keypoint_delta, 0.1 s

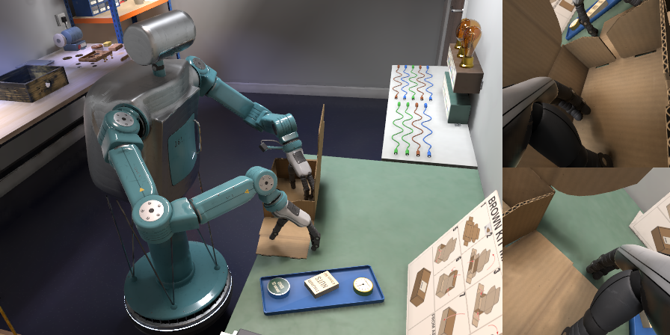R 55 798 890, -14 99 3, 97 14 -20, 96, tips 16 -12 123, 21 106 124, 5 106 125. L 100 804 1135, 0 100 0, -51 0 86, 63, tips 15 -8 124, 21 -86 125, 4 -87 125. Base. Camera 1582, -4 52 85, 100 8 0

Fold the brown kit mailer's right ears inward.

R487503502501500504500500498t500500500i501501500m500500500 L499504500497499508499501498t500500500i500500501m500500501 B500500500
